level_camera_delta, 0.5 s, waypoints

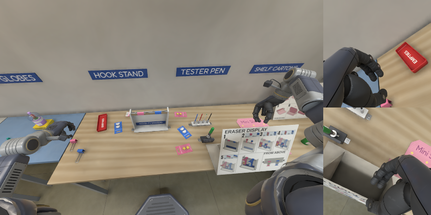R 537 460 358, -14 71 -69, -3 69 72, 27, tips 16 26 124, 23 67 126, 7 67 125, -10 40 66, -21 39 59. L -519 540 330, -9 97 24, 17 26 -95, 22, tips 15 -29 123, 23 -67 125, 6 -66 124, -10 -40 65, -21 -39 59. Base. Camera 746, 0 71 70, 100 0 0

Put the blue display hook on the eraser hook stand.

R500500500500500500499t500499500i500500500m500500500r500500500l499500500 L475627466483523494509t499506502i500497501m500496502r500500501l500500501
